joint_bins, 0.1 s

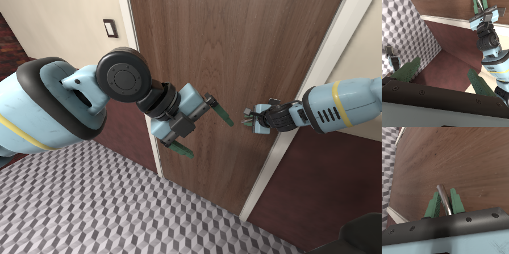R joints -24 132 15 102 21 -24 34, 637 -424 974, 80 -5 -59, 57 -23 79, 24. L joints 115 12 -71 99 99 -68 85, 418 -131 1128, -5 -67 -74, -3 -74 67, 110. Torso joints 430. Camera 185 -22 1353, 76 -22 -61, -28 -96 0

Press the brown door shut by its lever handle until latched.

127 129 128 122 128 135 127 0 128 127 128 127 128 128 127 255 128
